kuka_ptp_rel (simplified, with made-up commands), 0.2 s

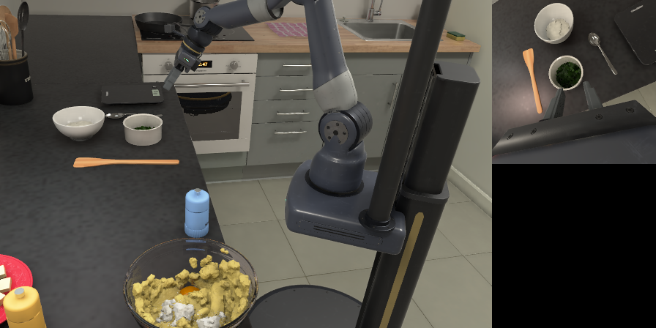R joints 20 31 81 29 47 -55, 604 -109 174, 48 20 -85, 34 -94 -3, 38. Torso joints 533. Camera 64 1131 691, 19 -84 -51, -96 -26 8

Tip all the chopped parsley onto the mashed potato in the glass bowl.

PTP_REL {A1 1.24, A2 6.55, A3 -2.72, A4 8.58, A5 -3.83, A6 -10.71}
